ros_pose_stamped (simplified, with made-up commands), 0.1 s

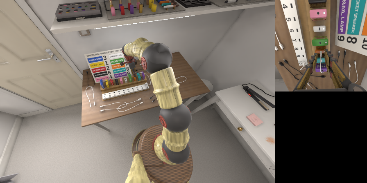R 665 231 125, 4 -15 -99, 97 26 0, 27. Base. Camera 46 195 828, 51 0 -86, 1 -100 0
pose: {position: {x: 0.6654, y: 0.2313, z: 0.1249}, orientation: {x: 0.606, y: 0.792, z: -0.048, w: 0.059}}
gripper: {position: 0.0267}
base: {forward: 0.0000, left: 0.0000, turn_left: 0.000}

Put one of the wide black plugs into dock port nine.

pose: {position: {x: 0.6650, y: 0.2328, z: 0.1263}, orientation: {x: 0.606, y: 0.792, z: -0.047, w: 0.060}}
gripper: {position: 0.0266}
